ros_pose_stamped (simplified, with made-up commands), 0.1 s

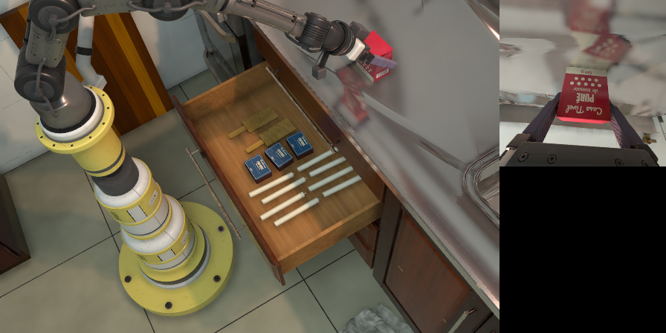R 583 379 372, 46 53 -71, -76 65 0, 75. Camera 722 -443 1268, -30 44 -85, 92 35 -15
pose: {position: {x: 0.5833, y: 0.3791, z: 0.3718}, orientation: {x: -0.386, y: 0.840, z: 0.159, w: 0.347}}
gripper: {position: 0.0750}

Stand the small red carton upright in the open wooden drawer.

pose: {position: {x: 0.5832, y: 0.3790, z: 0.3718}, orientation: {x: -0.386, y: 0.840, z: 0.159, w: 0.347}}
gripper: {position: 0.0699}
